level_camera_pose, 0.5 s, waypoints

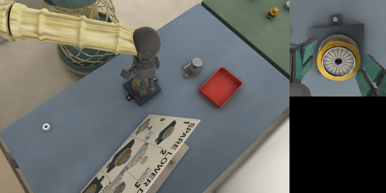R 20 708 358, 0 100 0, -31 0 95, 82. Camera 776, 3 92 39, 100 -4 0
R505677339500600500469500595082

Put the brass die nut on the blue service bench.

R505677339500600500470500595054
